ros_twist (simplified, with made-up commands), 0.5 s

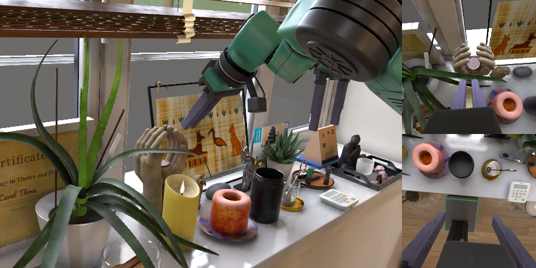R 427 -61 266, 0 0 -100, 0 -100 0, 80. L 569 206 262, 60 1 -80, 2 -100 0, 8. Camera 4 776 497, 65 -69 -30, -70 -70 10

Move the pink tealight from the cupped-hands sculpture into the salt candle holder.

right_twist: {linear: {x: 0.000, y: 0.000, z: 0.000}, angular: {x: 0.00, y: 0.00, z: 0.00}}
right_gripper: {position: 0.080}
left_twist: {linear: {x: 0.021, y: -0.022, z: -0.020}, angular: {x: 0.01, y: -0.16, z: 0.00}}
left_gripper: {position: 0.009}
